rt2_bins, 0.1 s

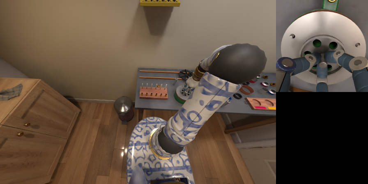R 398 -255 82, 1 -2 -100, 27 96 -1, 7, tips 0 -10 146, 11 6 146, -10 6 146. Base. Camera 11 147 672, 56 -3 -83, -5 -100 0

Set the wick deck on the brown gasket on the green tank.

0 128 128 126 128 128 128 230 128 128 128 128 128 128 128 128 128 128 128 128
